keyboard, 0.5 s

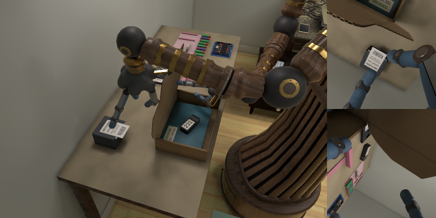R 159 802 1002, -65 29 71, 8 -89 44, 126, tips 0 -78 179, 146 0 157, 0 68 179, -141 0 162. L -89 651 699, 1 97 23, 78 14 -61, 34, tips 0 27 179, 146 0 158, 0 -27 178, -146 0 157. Base. Camera 1776, -1 71 71, 100 1 0

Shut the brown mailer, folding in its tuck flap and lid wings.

R> a1 x41 thumb 0 17 0 middle 0 -18 0 L> d39 f3 s6 k1 e7 j10
